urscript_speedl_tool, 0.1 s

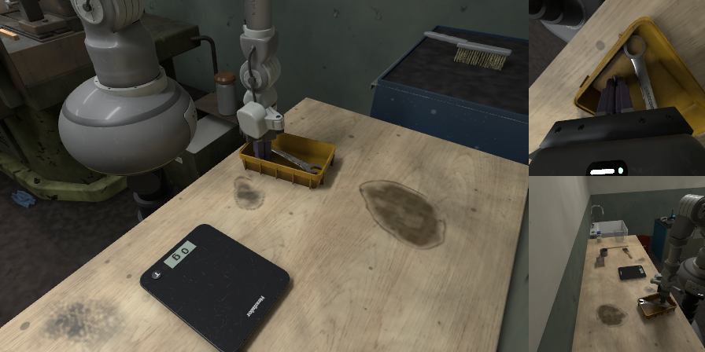R -12 509 667, 0 100 0, 90 0 44, 6. Camera 528, -1 65 76, 100 1 0

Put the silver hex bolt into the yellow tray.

speedl(in_tool([0.000, 0.000, 0.000, 0.00, 0.00, 0.00]), a=5)
rq_move(189)
